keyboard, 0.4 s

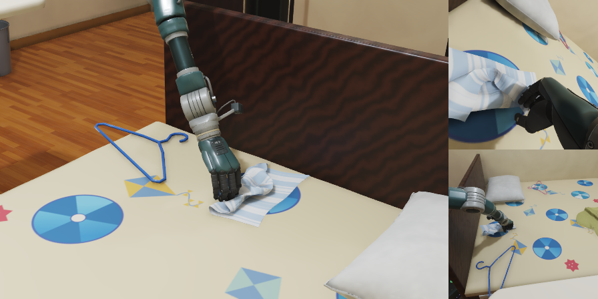R 22 789 1318, 2 100 3, 54 1 -84, 19, tips 15 30 124, 21 63 125, 4 64 125, -12 64 122, -28 67 110. Camera 805, 1 46 89, 100 -2 0

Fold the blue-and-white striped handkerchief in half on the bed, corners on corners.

> s2
